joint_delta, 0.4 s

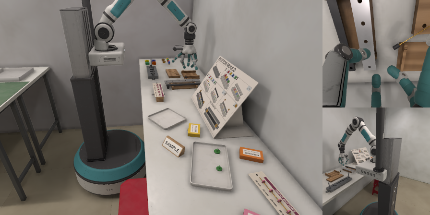R joints -1 34 100 0 46 -32, 608 6 929, 0 0 -100, 84 54 0, 44, tips 0 -30 147, 113 -37 129, 18 24 146, -17 24 147, -112 -36 129. Torso joints 700. Base. Camera 239 -1378 1366, 11 87 -48, 99 -13 0

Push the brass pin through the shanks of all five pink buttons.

R441535435499527540499t500500500i500500500m500500500r500500500l500500500 B500500500
